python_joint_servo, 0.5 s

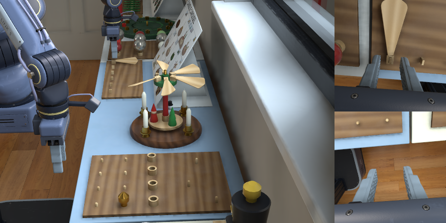R joints 63 13 8 108 -19 44 -43, 250 -528 135, 0 0 -100, -1 -100 0, 40. L joints 21 28 -20 115 -15 26 -25, 335 415 50, 0 0 -100, 0 -100 0, 30. Torso joints 505. Base. Camera 442 -1519 743, 5 90 -44, 100 -6 -1
right.servo_j([1.107, 0.222, 0.143, 1.885, -0.330, 0.772, -0.758])
right.gripper.move(0.040)
left.servo_j([0.375, 0.497, -0.341, 2.014, -0.256, 0.447, -0.438])
left.gripper.move(0.030)
torso.move(0.505)
base.move(0.000, 0.000, 0.000)

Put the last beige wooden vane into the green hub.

left.servo_j([0.391, 0.542, -0.336, 2.009, -0.252, 0.406, -0.439])
